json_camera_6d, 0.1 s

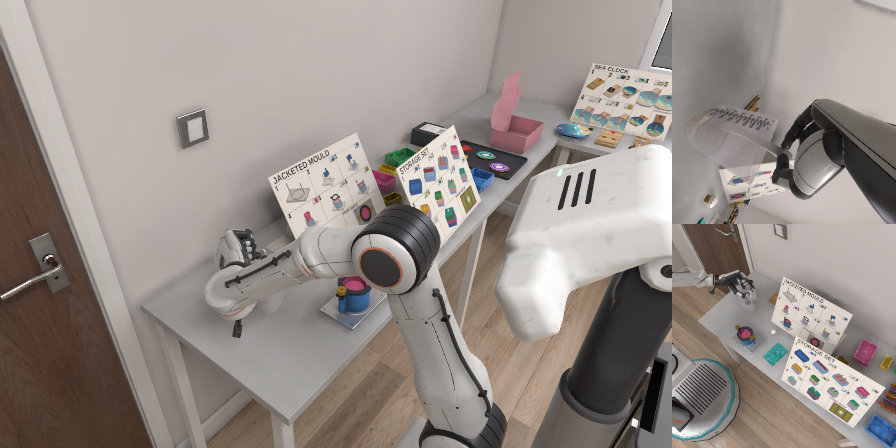R -186 80 1192, 53 -14 84, -83 -31 47, 0, tips 24 50 155, 26 80 157, 9 64 89, -14 61 80, -32 60 72. Base. Camera 879, 1 -83 -56
{"arm": {"position": [-0.186, 0.080, 1.192], "rotation": [-0.196, 0.938, 0.285, -0.827, -0.315, 0.466], "gripper": 0.000, "thumb": [0.024, 0.050, 0.155], "index": [0.026, 0.080, 0.157], "middle": [0.009, 0.064, 0.089], "ring": [-0.014, 0.061, 0.080], "little": [-0.032, 0.060, 0.072]}, "base": [0.000, 0.000, 0.000]}

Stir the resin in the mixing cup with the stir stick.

{"arm": {"position": [-0.170, 0.072, 1.203], "rotation": [-0.198, 0.938, 0.285, -0.830, -0.315, 0.460], "gripper": 0.000, "thumb": [0.024, 0.061, 0.150], "index": [0.028, 0.069, 0.151], "middle": [0.009, 0.064, 0.089], "ring": [-0.014, 0.061, 0.079], "little": [-0.031, 0.060, 0.072]}, "base": [0.000, 0.000, 0.000]}
